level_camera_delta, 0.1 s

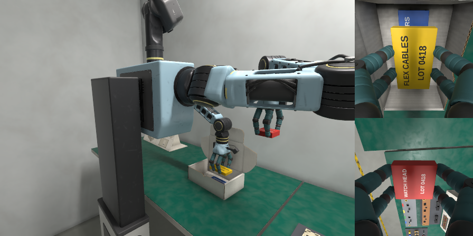R 316 166 617, 0 100 0, 78 0 62, 52, tips 19 -34 131, 19 35 131, -19 34 131, -19 -34 131. L 211 417 837, -1 100 0, -78 -1 -63, 48, tips 19 32 131, 19 -32 131, -19 -32 131, -19 32 131. Base. Camera 1337, 0 19 98, 100 2 0

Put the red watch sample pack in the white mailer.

R500500500500500500485t500516497i500474494m500475494r500525494 L500536500501499499485t500485497i500525493m500525493r500476493 B500500500
